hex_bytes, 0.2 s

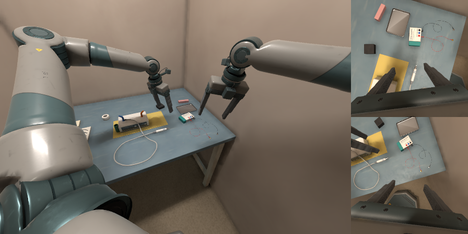R 165 311 424, -14 97 19, 99 15 -7, 100. L -67 397 610, 19 97 13, 72 -5 -69, 100. Camera 552, 0 61 79, 100 0 0

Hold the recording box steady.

9EA7CA9898768A06893808C38638A87E18A6891380
